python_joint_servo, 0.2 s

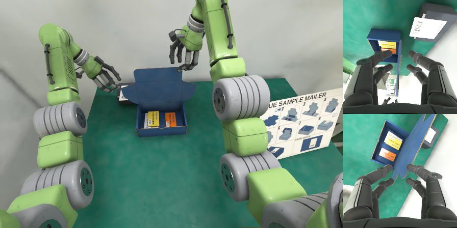R joints -6 47 67 7 81 -151 48, 640 -65 337, 6 28 -96, 87 46 19, 30, tips 18 -23 147, 18 23 147, -18 23 147, -18 -23 146. L joints 15 45 40 27 98 -153 -112, 657 220 231, 3 -52 -85, 100 8 -2, 34, tips 19 25 147, 18 -25 147, -18 -25 147, -18 25 147. Torso joints 682. Base. Camera 110 -3 720, 60 -3 -80, -5 -100 0
right.servo_j([-0.110, 0.822, 1.168, 0.118, 1.407, -2.641, 0.841])
right.gripper.move(0.030)
right.move_thumb(0.018, -0.023, 0.147)
right.move_index(0.018, 0.023, 0.147)
right.move_middle(-0.018, 0.023, 0.147)
right.move_ring(-0.018, -0.023, 0.146)
left.servo_j([0.263, 0.778, 0.698, 0.478, 1.717, -2.669, -1.954])
left.gripper.move(0.034)
left.move_thumb(0.019, 0.025, 0.147)
left.move_index(0.018, -0.025, 0.147)
left.move_middle(-0.018, -0.025, 0.147)
left.move_ring(-0.018, 0.025, 0.147)
torso.move(0.682)
base.move(0.000, 0.000, 0.000)

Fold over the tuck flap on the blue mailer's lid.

right.servo_j([-0.092, 0.835, 1.074, 0.216, 1.443, -2.575, 1.086])
right.move_thumb(0.018, -0.023, 0.146)
right.move_index(0.018, 0.022, 0.146)
right.move_ring(-0.018, -0.023, 0.147)
left.servo_j([0.263, 0.806, 0.694, 0.418, 1.680, -2.621, -2.077])
torso.move(0.685)
